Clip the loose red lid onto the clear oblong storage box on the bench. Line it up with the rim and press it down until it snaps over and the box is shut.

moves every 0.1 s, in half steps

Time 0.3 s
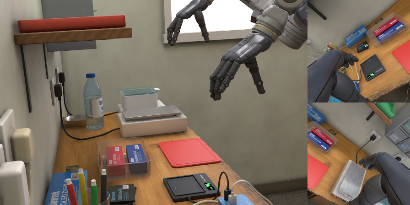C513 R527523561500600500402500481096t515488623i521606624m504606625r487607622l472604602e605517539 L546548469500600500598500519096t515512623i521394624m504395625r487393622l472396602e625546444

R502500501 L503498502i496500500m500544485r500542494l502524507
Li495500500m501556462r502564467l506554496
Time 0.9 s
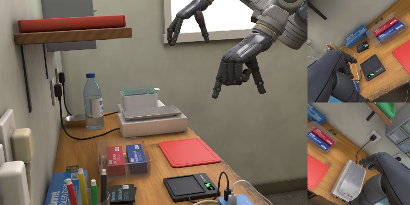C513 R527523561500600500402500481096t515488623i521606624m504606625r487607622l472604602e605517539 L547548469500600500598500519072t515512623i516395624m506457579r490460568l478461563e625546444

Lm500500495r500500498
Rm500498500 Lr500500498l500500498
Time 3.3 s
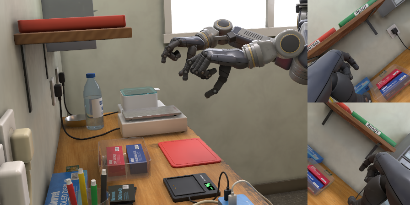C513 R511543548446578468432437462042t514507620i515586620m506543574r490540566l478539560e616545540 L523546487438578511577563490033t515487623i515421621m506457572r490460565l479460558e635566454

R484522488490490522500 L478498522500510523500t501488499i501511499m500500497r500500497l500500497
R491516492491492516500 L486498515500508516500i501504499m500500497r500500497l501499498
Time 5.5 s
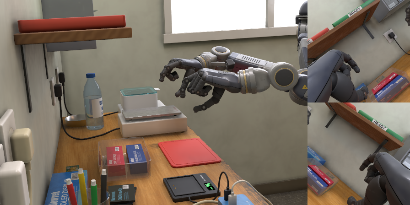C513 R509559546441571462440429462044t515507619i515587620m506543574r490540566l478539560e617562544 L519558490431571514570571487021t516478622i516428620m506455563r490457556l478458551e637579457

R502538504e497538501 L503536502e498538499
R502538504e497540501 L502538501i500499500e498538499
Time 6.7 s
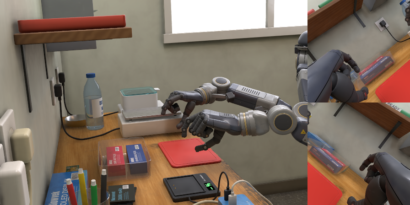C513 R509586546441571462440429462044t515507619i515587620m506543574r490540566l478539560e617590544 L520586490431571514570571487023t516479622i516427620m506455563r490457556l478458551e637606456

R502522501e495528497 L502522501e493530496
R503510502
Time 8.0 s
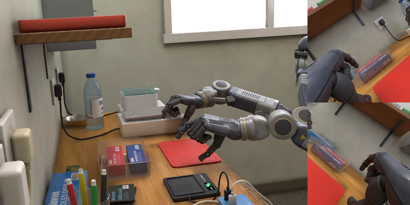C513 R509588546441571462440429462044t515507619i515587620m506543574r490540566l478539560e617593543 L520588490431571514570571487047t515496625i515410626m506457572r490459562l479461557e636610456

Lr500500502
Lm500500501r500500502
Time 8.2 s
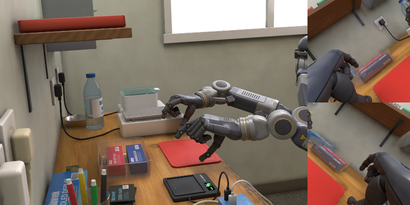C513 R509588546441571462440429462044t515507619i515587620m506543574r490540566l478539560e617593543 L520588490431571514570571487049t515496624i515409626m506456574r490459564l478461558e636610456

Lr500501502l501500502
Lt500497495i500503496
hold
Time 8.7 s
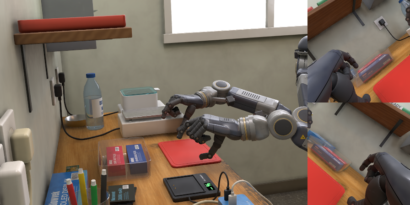C513 R509588546441571462440429462044t515507619i515587620m506543574r490540566l478539560e617593543 L520588490431571514570571487044t515493620i515413622m506456574r490460566l479461560e636610456

Lt499500500i500501498
Lt499500499
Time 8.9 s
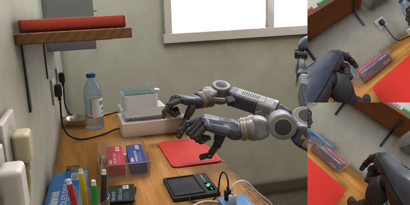C513 R509588546441571462440429462044t515507619i515587620m506543574r490540566l478539560e617593543 L520588490431571514570571487044t515494621i515412622m506456574r490460566l479461560e636610456

Lt497499499i500501498
Lt500500499
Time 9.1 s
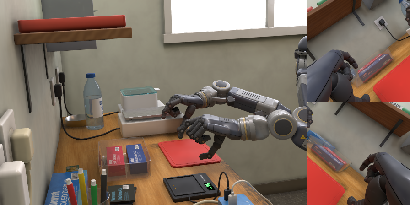C513 R509588546441571462440429462044t515507619i515587620m506543574r490540566l478539560e617593543 L520588490431571514570571487043t513493620i515414620m506456574r490460566l479461560e636610456

hold
R500508500 L501508503
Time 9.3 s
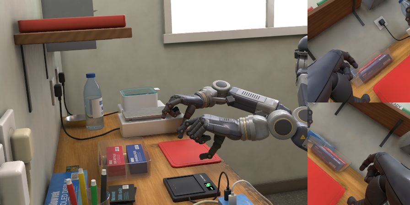C513 R509588546440571462440429462044t515507619i515587620m506543574r490540566l478539560e617593543 L520588490431571514569571487043t514493619i515413620m506456574r490460566l479461560e636610456

R499520497 L500520504t501500500
R499526497 L500524504499500502500
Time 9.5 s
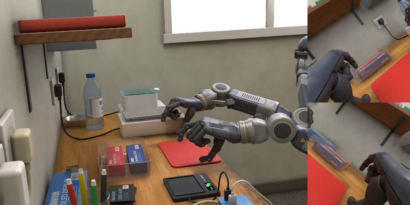C513 R509591546441571462440429462044t515507619i515587620m506543574r490540566l478539560e617595544 L519591490431571514569571487043t515493619i515413620m506456574r490460566l479461560e637611457

R501522498 L500522504
R501520498502500501500 L500520504
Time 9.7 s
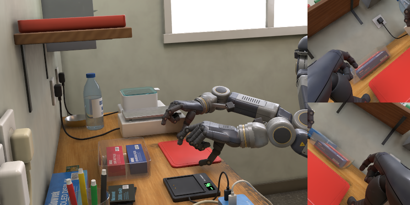C513 R509593545441571462440429462044t515507619i515587620m506543574r490540566l478539560e618596545 L519593490430570514569571486043t515493619i515413620m506456574r490460566l479461560e638612458

R501516498 L501518505
R503510495 L499512509
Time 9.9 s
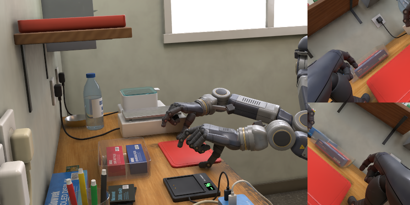C513 R509594545440571462441429462042t514508619i515587620m506543574r490540566l478539560e619597545 L519594491430570514569571486042t515491619i515413620m506456574r490460566l479461560e638613458

R503508490 L497506512
R503506488e506496494 L496504514t501502500
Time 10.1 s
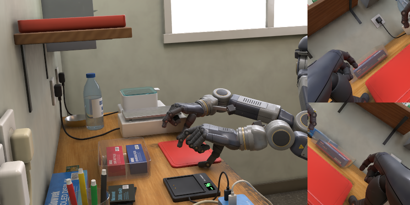C513 R509595544440571462441429462041t513510619i515587620m506543574r490540566l478539560e620598545 L519595492430570513569571486041t514491619i515413620m506456574r490460566l479461560e638614459

R504504486t502497500e506494494 L498504515t501503500
R502504489t503496500e504498498 L499504513t502504500
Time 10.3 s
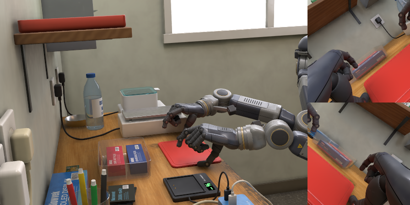C513 R509595543440571463441429461041t513510619i515587620m506543574r490540566l478539560e620597544 L519595493430570513569571486040t513490619i515413620m506456574r490460566l479461560e638614460

Rt503495500 L499502509t502505500
R502496497t504495501 L499496506t503505500
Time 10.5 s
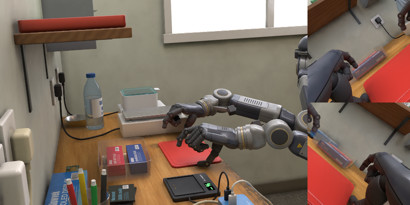C513 R509595543440571463440430461041t513509619i515587620m506543574r490540566l478539560e621597544 L519595493430570513569571486041t513491619i515413620m506456574r490460566l479461560e637614460

R499486497t505494501 L500484504t504505500
R497470498 L495466504t505504500
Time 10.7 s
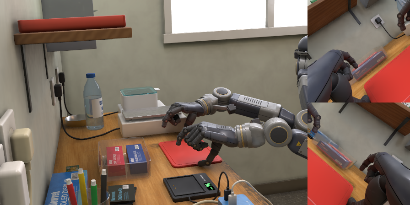C513 R509593542440571463440430461046t514504620i515587620m506543574r490540566l478539560e620596544 L518593493431571513569571486046t513496619i515413620m506456574r490460566l479461560e637613460

R492454498t505498500 L489450503
R487440495t504500500e472460488 L484440500500500500500
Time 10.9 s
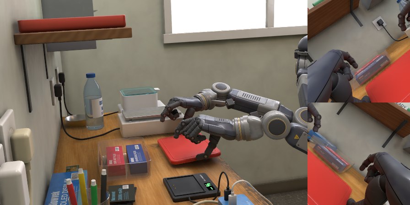C513 R507588542440571463441430461047t515503620i515587620m506543574r490540566l478539560e618594543 L516587493431571513569571486046t514496619i515413620m506456574r490460566l479461560e633611458

R481432493t504502500e468452488 L479430500t505499500
R470432487e462452494 L469432493t505498500
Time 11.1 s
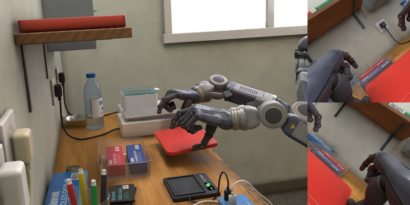C513 R505580542440571463441430461047t514504620i515587620m506543574r490540566l478539560e615589542 L514580492431571513569571486046t514496619i515413620m506456574r490460566l479461560e629606456

R460440481t504503499e462454498 L453442486
R447458471t505503499e464458502 L440460476502502501500t505497500
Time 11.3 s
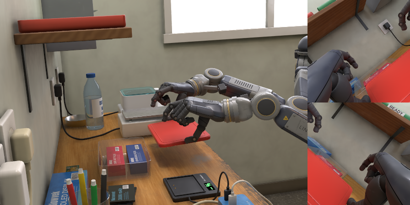C513 R499575539440571463441430461045t514505619i515587620m506543574r490540566l478539560e610584542 L508574490431571513569570485045t514495619i515413620m506456574r490460566l479461560e624600454

R435478464497502501500t505503499e463464508 L431480471502504501500
R429492459497504501500 L425492465
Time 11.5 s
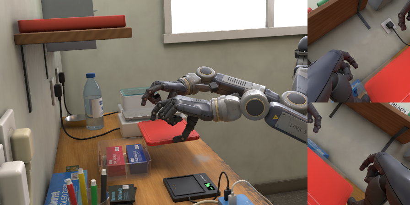C513 R492574535440571463440430462044t514506619i515587620m506543574r490540566l478539560e606580542 L500573485431571515569570484044t514494619i515413620m506456574r490460566l479461560e620594453

R429496456t505502500 L425496465501502503500t505498500
R430496457499504502500t505502500 L425498465501502503500t506498500
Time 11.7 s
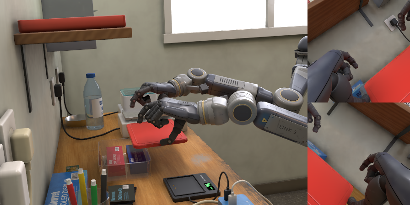C513 R483574531440571464440430462044t514507619i515587620m506543574r490540566l478539560e602577545 L491574481431571515569570484044t514493619i515413620m506456574r490460566l479461560e615588453

R432496458 L424498467502502501500
R435498457497502501500t506502499e454464531 L427496467500502500500
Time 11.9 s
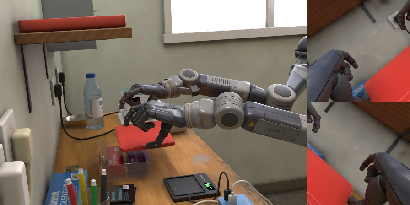C513 R476574527439571465439430463043t514507619i515587620m506543574r490540566l478539560e597574548 L483574476432571516569570483043t514493619i515413620m506456574r490460566l479461560e610583455

R436498458497504501500 L430494469
R449496465 L442496476501502503500
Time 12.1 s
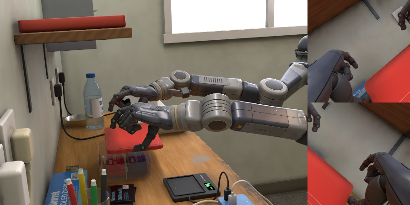C513 R468574523439571465439430464042t514508619i515587620m506543574r490540566l478539560e592570552 L476574472432571516569570482043t514493620i515413620m506456574r490460566l479461560e604577461

R462498473t506500500 L457498486
R481496482 L476498498
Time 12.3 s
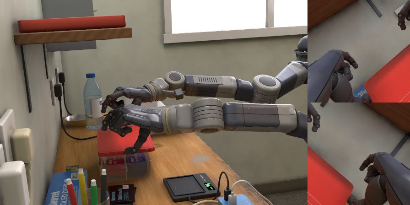C513 R464574521439571465439430464042t515508619i515587620m506543574r490540566l478539560e587567556 L471574470431571517568571482043t514493620i515413620m506456574r490460566l479461560e599571466

R496496491 L493496505t506500499
hold
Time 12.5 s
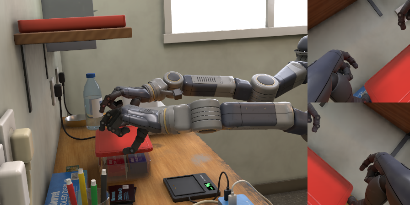C513 R464574521438571465439429464043t515508619i515587620m506543574r490540566l478539560e586566557 L471574470431571517568571482043t515493619i515413620m506456574r490460566l479461560e598569468

hold
hold
R505500496 L503498511
